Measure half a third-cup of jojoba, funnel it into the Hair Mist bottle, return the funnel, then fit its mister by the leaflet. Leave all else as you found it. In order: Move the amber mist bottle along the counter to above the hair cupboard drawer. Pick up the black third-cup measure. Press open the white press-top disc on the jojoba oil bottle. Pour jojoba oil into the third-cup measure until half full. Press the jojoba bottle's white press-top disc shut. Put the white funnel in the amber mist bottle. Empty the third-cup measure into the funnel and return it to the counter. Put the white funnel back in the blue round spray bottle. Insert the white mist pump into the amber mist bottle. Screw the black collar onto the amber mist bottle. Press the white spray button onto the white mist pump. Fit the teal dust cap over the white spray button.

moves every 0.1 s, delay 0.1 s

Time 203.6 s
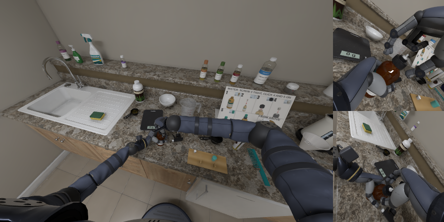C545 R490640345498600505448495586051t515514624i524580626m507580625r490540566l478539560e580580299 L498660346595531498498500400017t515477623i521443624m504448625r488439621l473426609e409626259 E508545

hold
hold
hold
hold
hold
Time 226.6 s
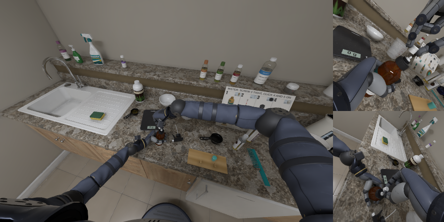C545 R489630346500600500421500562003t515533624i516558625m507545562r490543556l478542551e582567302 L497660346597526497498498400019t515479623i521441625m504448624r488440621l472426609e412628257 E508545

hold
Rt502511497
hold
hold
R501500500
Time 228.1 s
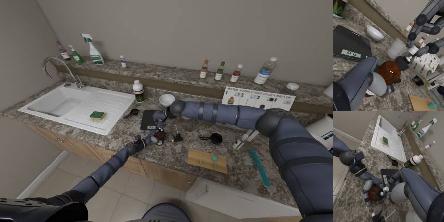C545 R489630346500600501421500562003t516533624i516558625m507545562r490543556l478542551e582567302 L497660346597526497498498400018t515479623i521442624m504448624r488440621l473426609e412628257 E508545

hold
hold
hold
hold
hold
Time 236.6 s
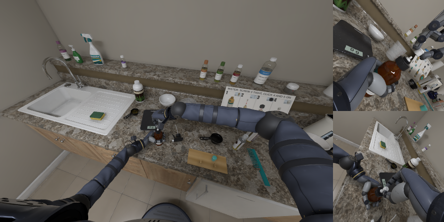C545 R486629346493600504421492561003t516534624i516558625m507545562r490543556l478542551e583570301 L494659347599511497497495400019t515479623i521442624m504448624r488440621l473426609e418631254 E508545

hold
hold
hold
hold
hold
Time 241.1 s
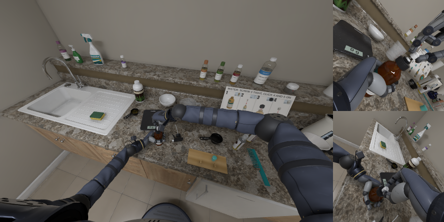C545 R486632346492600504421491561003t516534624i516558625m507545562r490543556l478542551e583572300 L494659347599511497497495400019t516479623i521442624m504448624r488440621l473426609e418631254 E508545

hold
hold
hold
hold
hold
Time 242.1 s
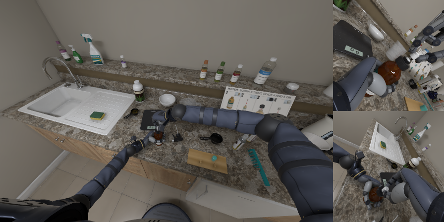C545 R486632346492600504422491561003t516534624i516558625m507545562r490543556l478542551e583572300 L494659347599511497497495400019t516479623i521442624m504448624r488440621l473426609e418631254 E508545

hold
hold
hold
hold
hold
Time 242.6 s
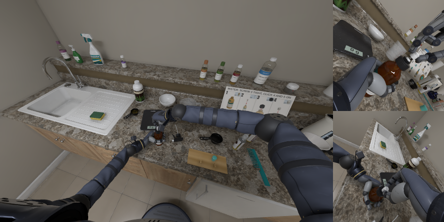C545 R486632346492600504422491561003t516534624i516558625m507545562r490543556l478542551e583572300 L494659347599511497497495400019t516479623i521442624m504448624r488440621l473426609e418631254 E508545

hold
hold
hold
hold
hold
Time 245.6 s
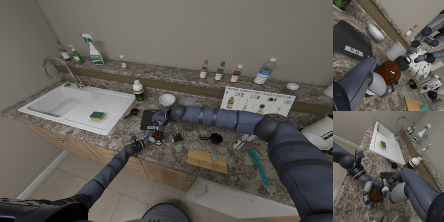C545 R486632346492600504422491561002t515535624i517558625m507545563r490542556l478541551e583572300 L494659347599511497497495400019t515479623i521442624m504448624r488440621l473426609e418631254 E508545

Rr500501499
R500501500
R500502500t505533484m500500499l500501499
R500504500
R500506501
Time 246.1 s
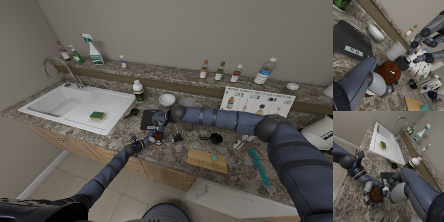C545 R486633346491599504422490561002t515535624i516558625m507545563r490543556l478542551e583573300 L494659347599511497497495400019t515479623i521442624m504448624r488440621l473426609e418631254 E508545

R500508501
R500510501
R501509501
Lt501490499
R501504501
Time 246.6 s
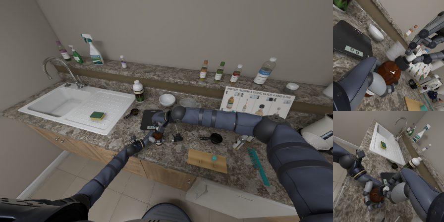C545 R485634347490599505422489561002t515535624i516558625m507545562r490543556l478542551e583574300 L494659348599511497497495400019t515479623i521442624m504448624r488440621l473426609e418631255 E508545

R501501501
R501499501
R501497501
R500497500
hold
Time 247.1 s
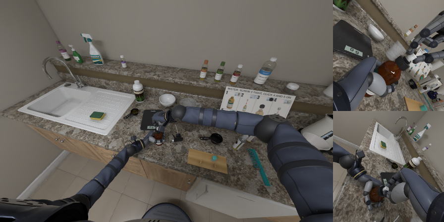C545 R486633346491600504422491561002t515535624i516558625m507545562r490543556l478542551e583573300 L495659347599511496497495400019t515479623i521442624m504448624r488440621l473426609e418631254 E508545

hold
Rt504527488i505474487
Rt502511497i502489497
Rt500499500i500501500
R500498500t500498500i500502500
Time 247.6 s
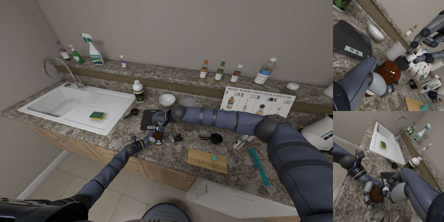C545 R486633346491600504422491561002t515535624i516559625m507545562r490543556l478542551e583573300 L494659347599511497497495400019t515479624i521442624m504448624r488440621l473426609e418631254 E508545

Rt500497499i499503499
Rt500497500i499503500
Rt500491500i499509500m500500502r500499502l500499501
Rm500499507r500498506l501498505
Rt500495500m500499505r500499504l500498504 Li500506499m500501499l499501500
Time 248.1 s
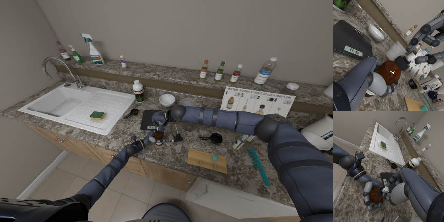C545 R486632346491599504422490561011t515528624i515564625m507545563r490543556l478542551e583573300 L494659347599511497497495400019t515479623i521442624m504448624r488440621l473426609e418631254 E508545

Ri500502500m500499507r500497504l501498505
Rm500500505r500498504l501499504
Rm499500505l501500504
Rl500500502
R500497500m500500502r500501502l500500501
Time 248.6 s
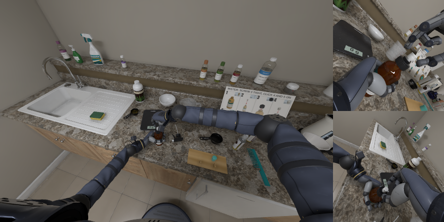C545 R486633346491599504422490561019t515523624i515570625m506543573r490539564l479539558e583573300 L494659347599511497497495400019t515479624i521441625m504449623r488440621l472426609e418631254 E508545

R500494500
R500487500e502488502
R500480500
R500478500
R500480500
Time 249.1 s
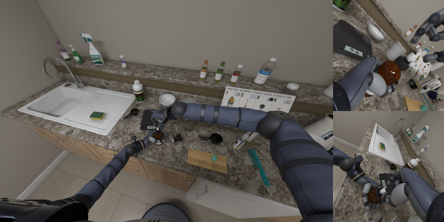C545 R486627346491599504422490561019t515523624i515570625m507543574r490540566l479539559e584569301 L494659347599511497497495400019t515479624i521441625m504449623r488440621l472426609e418631254 E508545

R500488501
R500496500
hold
hold
hold
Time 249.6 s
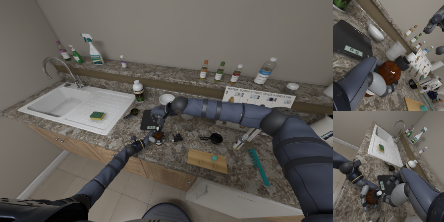C545 R486621346491599504422490561019t515523624i515570625m507543574r490540566l479539559e584566301 L495659347599511497497495400019t515479624i521441625m504449623r488440621l472426609e418631254 E508545

Ri500501500 Lt500490499i499509497l501501500
Rt500495502i501507502m499500507
Rt500483502i500519502m498508527
Rt500472500i503527500m498534545
Rt500472497i506525497m500555540
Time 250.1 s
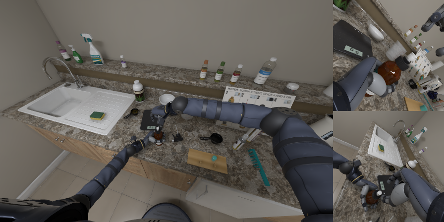C545 R486621346491599504422490561030t515516626i516580627m506543586r490540566l479539559e584566301 L495659347599511497497495400019t515479624i521442624m504449623r488440621l473426609e418631254 E508545

Rt500481497i507516497m501546522
Ri505507498m502529503
Rm501514499
hold
hold
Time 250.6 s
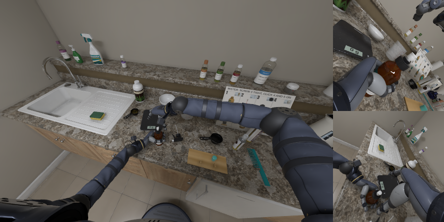C545 R486621346491599504422490561096t515488623i523606624m506603625r490540566l479539559e584566301 L495659347599511497497495400019t515479624i521442624m504449623r488440621l473426609e418631254 E508545

R509492497t500508501i500497501m500496500
R520486494499500499500t500516501i500488501m500488500 Lt501481497i499512496m500502500r500502499l499501500
R532490490t500515501i500487501m500488500 Lt502473493i499516494m500504498r500503499
R540500486499500499500t500512500i500489500m500488500 L500502500l500502500
R544510484t500513500i500489500m500488500e536500479 Li499516494m501504498l500503500
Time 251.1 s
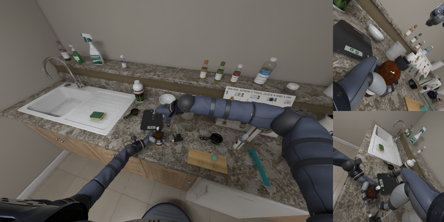C545 R494617344492600503422491561078t515502624i523595626m506596625r490540566l479539559e592563298 L495659347599511496497495400016t515477623i521443624m504449623r488441621l472426609e418631254 E508545

R544516484499500499500t500513500i500489500m500488500e536501476 Lt501478495i499514495r500502499
R543518485499500498500t500506500i500489500m500488500e534504474
R543520485499500498500t500503500i500496500m500495500e531504473
R542522485t500502500i500495500m500496500e529503472
R542523485499501499500t500506499m500497499
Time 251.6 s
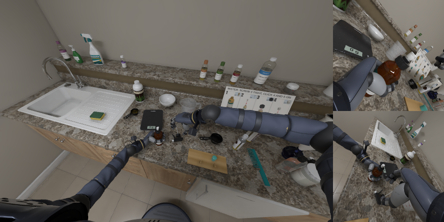C545 R518625335494600503422494562049t515515624i523579626m506579625r490540566l479539559e612565284 L495659347599511497497495400014t516476623i521443624m505450622r488442620l472426609e418631254 E508545

R542523485499501498500t500501500m500498500
R541523485499500498500t501509499i500495499m500495499r500500499
R541524485t500498501i501500500m500500501r500500501
R541523486499500499500t500497500
R541523486499500498500i500502500r500500501
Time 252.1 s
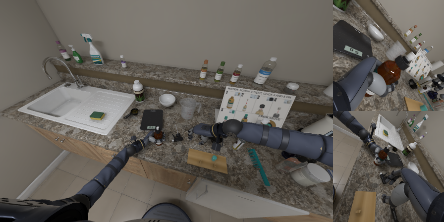C545 R542638326496600502422496562037t515522624i523574625m506574625r490540566l479539559e625567267 L494659347599511497497495400014t516476623i521443624m505450622r488442620l472426609e418631254 E508545

R542522486499501498500t500498500e514496473
R540521486
R537518487499500499500
R529514489
R521509493500500499500
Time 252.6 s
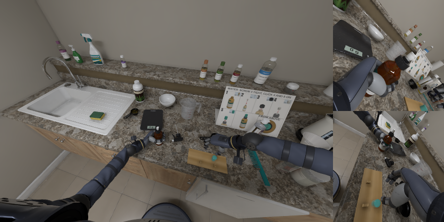C545 R564650318498600500422499563044t515517624i523576625m506576626r490540566l479539559e632566252 L494659347599511497497495400014t516476623i521443624m505450622r488442620l472426609e418631254 E508545

R512505497
R504502499
Lt500477495l501503500
hold
hold
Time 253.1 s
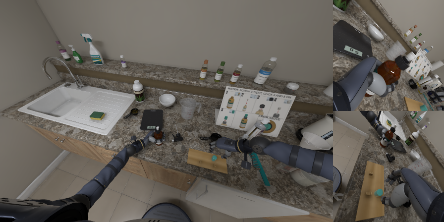C545 R570652316499600500422499563044t515517624i523576625m506576626r490540566l479539559e634566248 L494659347599511497497495400014t516476623i521443624m505450622r488442620l472426609e418631254 E508545

hold
hold
R499500501
hold
hold
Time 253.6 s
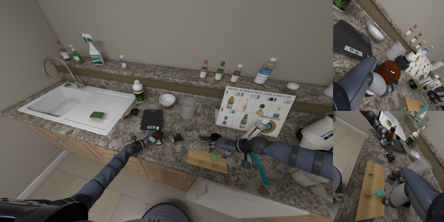C545 R570652316499600500422499563044t515517624i523576625m506576626r490540566l479539559e634566249 L494659347599511497497495400015t515477623i521443623m505450622r488442620l473427609e418631254 E508545

hold
hold
hold
hold
hold
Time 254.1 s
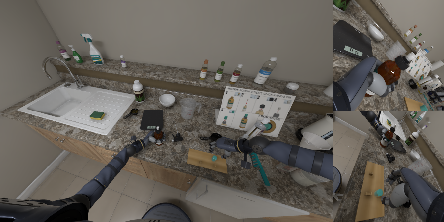C545 R570652316499600500422499563044t515517624i523576625m506576626r490540566l479539559e634566249 L494659347599511497497495400015t515477623i521443623m505450622r488442620l473427609e418631254 E508545

hold
hold
hold
hold
hold
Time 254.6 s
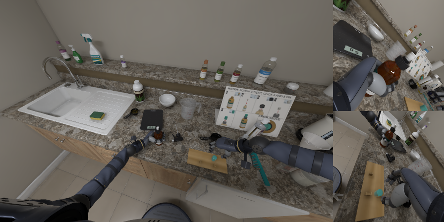C545 R570652316499600500422499563044t515517624i523576625m506576626r490540566l479539559e634566249 L494659347599511497497495400015t515477623i521443623m505450622r488442620l473427609e418631254 E508545

hold
hold
hold
hold
hold
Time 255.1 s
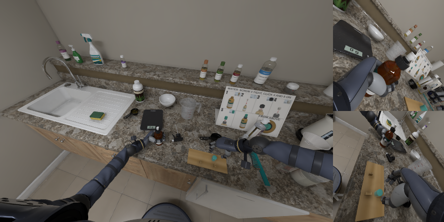C545 R570652316499600500422499563044t515517624i523576625m506576626r490540566l479539559e634566249 L494659347599511497497495400015t515477623i521443623m505450622r488442620l473427609e418631254 E508545

hold
hold
hold
hold
hold
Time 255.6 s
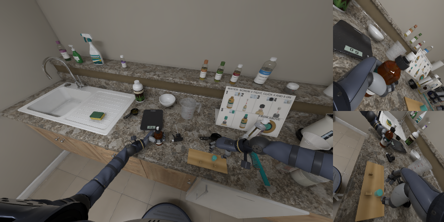C545 R570652316499600500422499563044t515517624i523576625m506576626r490540566l479539559e634566249 L494659347599511497497495400015t515477623i521443623m505450622r488442620l473427609e418631254 E508545

hold
hold
Lt500477494i499513496l500502500
hold
hold
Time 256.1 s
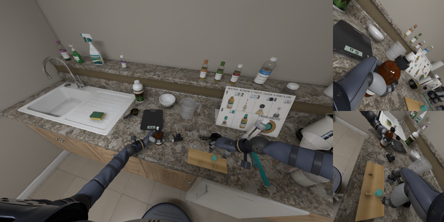C545 R570652316499600500422499563044t515517624i523576625m506576626r490540566l479539559e634566249 L494659347599511497497495400015t515477623i521443624m505450622r488442620l473427609e418631254 E508545

hold
hold
hold
hold
hold
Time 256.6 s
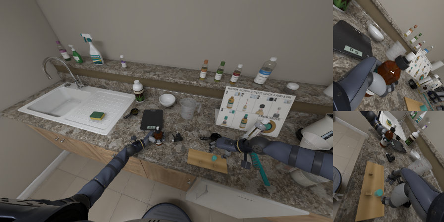C545 R570652316499600500422499563044t515517624i523576625m506576626r490540566l479539559e634566249 L494659347599511497497495400015t515476623i520442624m505450622r488442620l472427609e418631254 E508545

hold
hold
hold
hold
hold
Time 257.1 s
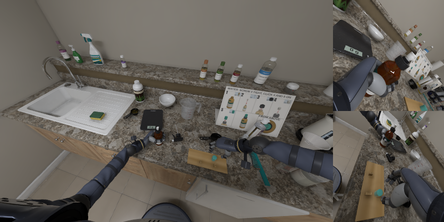C545 R570652316499600500422499563044t515517624i523576625m506576626r490540566l479539559e634566249 L494659347599511497497495400015t515476623i520442624m505450622r488442620l472427609e418631254 E508545

hold
hold
hold
hold
hold
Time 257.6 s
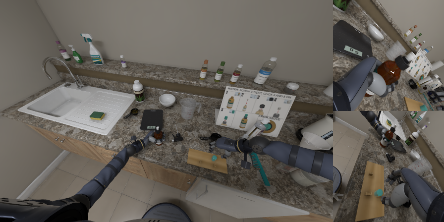C545 R570652316499600500422499563044t515517624i523576625m506576626r490540566l479539559e634566249 L494659347599511497497495400015t515476623i520442624m505450622r488442620l472427609e418631254 E508545

hold
hold
hold
hold
hold
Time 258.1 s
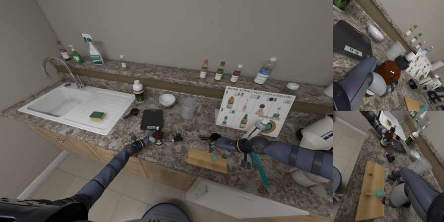C545 R570652316499600500422499563044t515517624i523576625m506576626r490540566l479539559e634566249 L494659347599511497497495400015t515476623i520442624m505450622r488442620l472426609e418631254 E508545

hold
hold
hold
hold
hold
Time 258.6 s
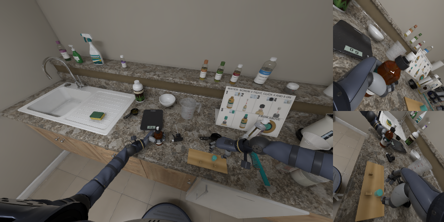C545 R570652316499600500422499563044t515517624i523576625m506576626r490540566l479539559e634566249 L494659347599511497497495400015t515476623i520442624m505450622r488442620l472426609e418631254 E508545

hold
hold
hold
Lt500478495m499502499
hold
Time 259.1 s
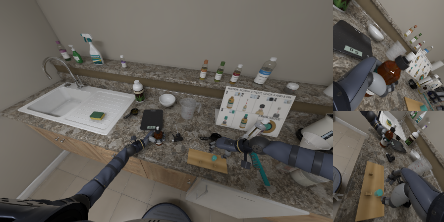C545 R570652316499600500422499563044t515517624i523576625m506576626r490540566l479539559e634566249 L494659347599511497497495400015t515476623i520442624m505450622r488442620l472426609e418631254 E508545

hold
hold
hold
R501511500499500499500
R503521499
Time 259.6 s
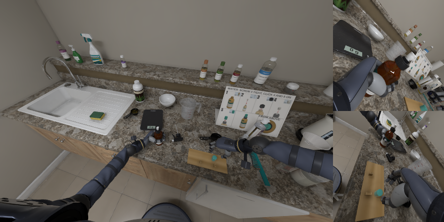C545 R570652316499600500422499563044t515517624i523576625m506576626r490540566l479539559e634566249 L494659347599511497497495400015t515476623i520442624m504450623r488442620l472427609e418631254 E508545

R503521500
R502518500
R501515500
R500513500
R499513500e497503506
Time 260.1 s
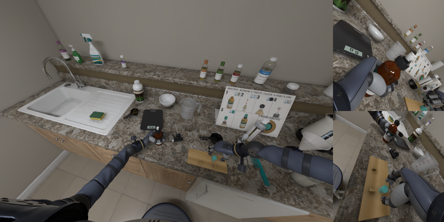C545 R571663316500600499422501563044t515517624i523576625m506576626r490540566l479539559e632570251 L494659347599511497497495400015t515476623i520442624m504450623r488442620l472426609e418631254 E508545

R500512500
R500507501
hold
hold
Rt500505500i500496500m500495499
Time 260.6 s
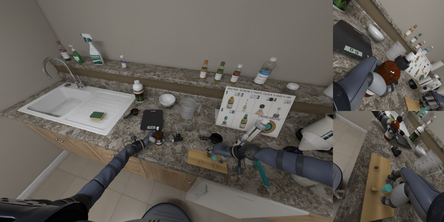C545 R571668316500600499422501563044t515517624i523576625m506576626r490540566l479539559e631572253 L494659347599511497497495400015t515476623i520442624m504450623r488442620l472426609e418631254 E508545

Rm500494499
Rt500505500i500496500
Rt500504500i500496500m500496500
Rt500504500i500496500m500496500
Rt500504500i500496500m500496500
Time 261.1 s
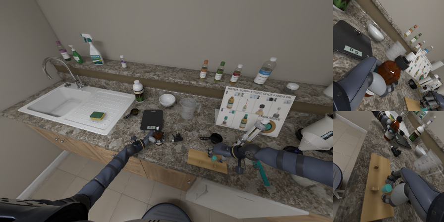C545 R571668316500600499422500563033t515523624i523571625m506570625r490540566l479539559e631572253 L494659347599511497497495400015t515476623i520442624m504450623r488442620l472426609e418631254 E508545

Rt500505500i500496500m500496500
Rt500505500i500496500m500496500
Rt500505500i500496500m500496500
Rt499500500i500496500m500496500
Rt500504499i500499500m500499500
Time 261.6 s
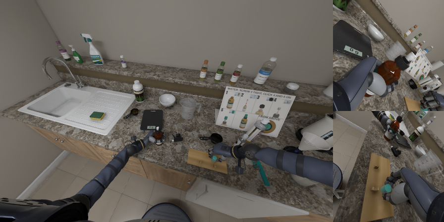C545 R571668316500600499422500563021t515529625i524565625m506564625r490540566l479539559e631572253 L494659347599511497497495400015t515476623i520442624m504450623r488442620l472426609e418631254 E508545

Rt501512497i499496499m500496498r500500498l500500499
Rt502520494i499494498m500493497r500500497l501500497
Rt502520493i499491497m500491496r500500497
R500499501t502520493i499489496m500490496r500500497l501501497
R500493501t502519494r500500497
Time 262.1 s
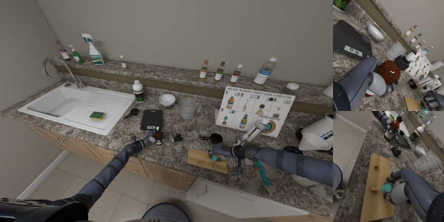C545 R571668316500600499422500563018t515531624i524565625m506563625r490540564l479539557e631572253 L494659347599511497497495400015t515476623i520442624m504450623r488442620l472426609e418631254 E508545

R499485501r500500497l500500498
R495479502i498489497r500500497l500500498
R488475504
R474476509r500501497l500501498
R461478514
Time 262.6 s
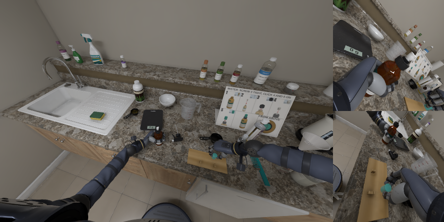C545 R569659317500600500422500563017t515531624i524564625m506563625r490540559l479540554e632568252 L494659347599511497497495400015t515476623i520442624m504450623r488442620l472426609e418631254 E508545

R455478517
R455476517r500501499l500501499e484500532
R455475516500499500500e482498533
R455475516e480498533
R455475517r499501499 Lt501479496i500515495m501502500l500502500
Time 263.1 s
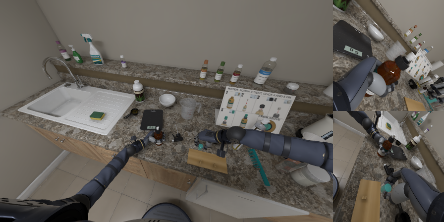C545 R546646325500600499422501562017t515531624i524564625m506563625r490541557l478542551e625568267 L495659347599511497497495400015t515476623i520442624m504450623r488442620l472426609e418631254 E508545

R455475517
R455475517
R455475516 Lt500477495i498513495m500503498
R454476516e467492531
R454478517e464490530
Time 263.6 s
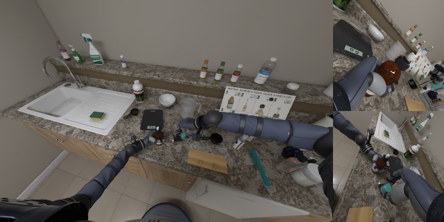C545 R520631334500600499422501562017t515531624i524564625m506563625r490542556l478542551e610567285 L494659347599511497497495400015t515477623i521443624m505450623r488442620l473426609e418631254 E508545

R453480517500499500500e461492528
R453484517e459495525
R457491516e461498520
R463499513e465502515
R473507510e475505509
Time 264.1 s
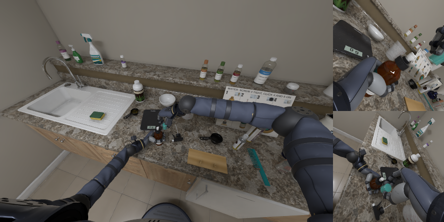C545 R497622342501600499421501561017t515531624i524564625m506563625r490542556l478542551e588563300 L495659347599511497497495400015t514477623i520444623m504450623r488442620l472427609e418631254 E508545

R483511507
R491509504
hold
hold
R500500500
